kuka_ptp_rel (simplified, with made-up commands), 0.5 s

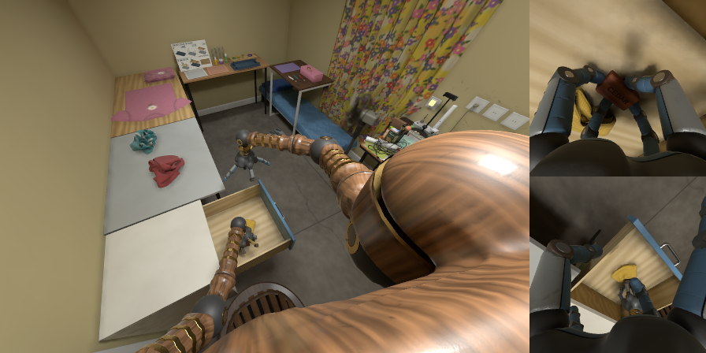R joints 39 64 -96 68 67 -75 -144, 773 -280 888, 0 0 -100, -100 4 0, 80, tips 0 -50 179, 146 0 157, 0 50 179, -146 0 157. L joints -61 16 33 55 -10 -69 14, 488 -93 602, 0 0 -100, -95 32 0, 38, tips 0 30 178, 43 -1 178, 0 -27 177, -44 -1 178. Torso joints 516. Base. Camera 104 -39 1753, 54 -29 -79, -48 -88 0

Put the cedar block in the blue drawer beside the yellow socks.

R: PTP_REL {A1 0.11, A2 0.02, A3 -0.02, A4 0.23, A5 -0.03, A6 -0.09, A7 0.11}
R: GRIP(80.4)
L: PTP_REL {A1 0.13, A2 -0.03, A3 0.03, A4 0.05, A5 0.01, A6 -0.02, A7 -0.17}
L: GRIP(23.0)
L: SET_thumb({thumb_x 0.0, thumb_y 5.9, thumb_z 4.1})
L: SET_index({index_x 9.0, index_y 0.2, index_z 6.0})
L: SET_middle({middle_x 0.5, middle_y -9.4, middle_z 7.8})
L: SET_ring({ring_x -9.4, ring_y -0.8, ring_z 6.5})
